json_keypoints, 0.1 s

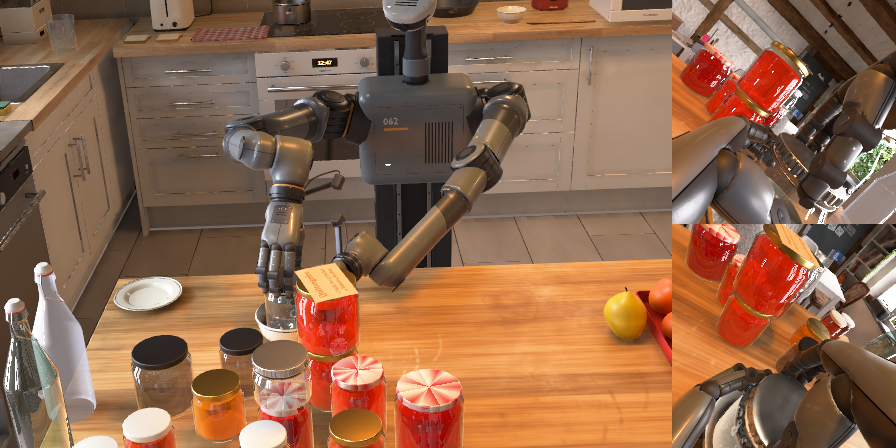R 741 -284 129, -1 -1 -100, 97 -23 -1, 77, tips 14 3 124, 28 95 126, 6 98 124, -17 92 121. L 742 -287 91, 39 -91 -13, -92 -37 -11, 80, tips 17 2 124, 28 -95 125, 6 -95 125, -17 -92 121. Camera 2185 -159 910, -91 -2 -42, -1 100 -4
{"right": {"points": [742.1, -282.3, 249.1, 694.0, -272.4, 129.4, 787.9, -295.0, 128.8], "thumb": [14.5, 3.5, 124.4], "index": [28.0, 95.3, 125.6], "middle": [5.6, 97.8, 124.5], "ring": [-16.6, 91.6, 121.1]}, "left": {"points": [696.2, -177.0, 105.9, 696.1, -305.5, 85.3, 788.6, -268.0, 96.0], "thumb": [16.7, 2.1, 123.7], "index": [28.0, -94.9, 124.6], "middle": [5.6, -94.6, 124.7], "ring": [-16.6, -91.9, 120.9]}}

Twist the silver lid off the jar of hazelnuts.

{"right": {"points": [742.1, -283.9, 248.8, 701.3, -275.3, 129.1, 780.6, -294.5, 128.5], "thumb": [18.4, 39.7, 120.4], "index": [27.0, 76.4, 126.7], "middle": [6.6, 80.2, 124.1], "ring": [-16.6, 88.6, 121.1]}, "left": {"points": [696.2, -175.9, 105.4, 702.6, -301.5, 85.6, 781.4, -270.0, 94.7], "thumb": [17.5, -38.1, 120.8], "index": [27.0, -71.1, 124.7], "middle": [4.6, -83.4, 124.5], "ring": [-16.6, -84.7, 121.1]}}
